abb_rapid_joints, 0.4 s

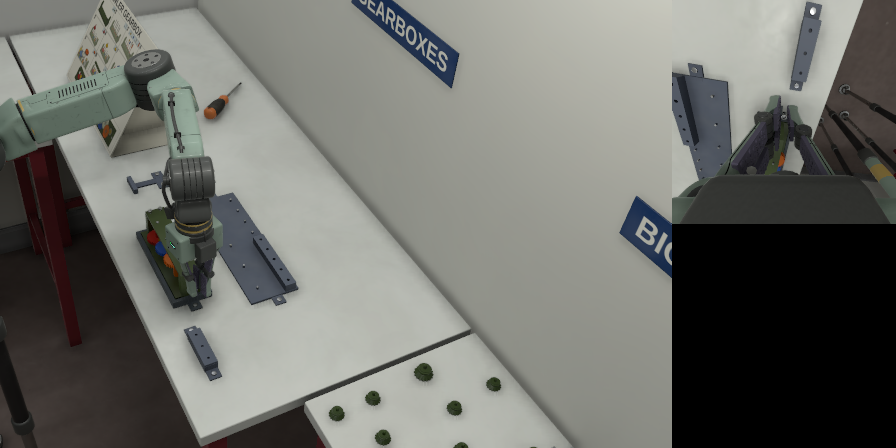R joints 23 103 83 104 -104 -93 -24, 342 -475 902, 0 -1 -100, -97 24 0, 8. Torso joints 613. Base. Camera -322 -1193 1921, 63 41 -66, 61 -79 9
MoveAbsJ [22.8,102.9,83.0,103.8,-104.0,-93.1,-24.1], vmax, fine, tool0;
g_MoveTo 7.8;
Set_torso [613.4];
Set_base [0.0,0.0,0.0];

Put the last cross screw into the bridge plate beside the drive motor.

MoveAbsJ [14.2,101.2,79.6,111.0,-104.3,-95.6,-10.0], vmax, fine, tool0;
g_MoveTo 7.0;
Set_base [-0.1,0.0,0.0];
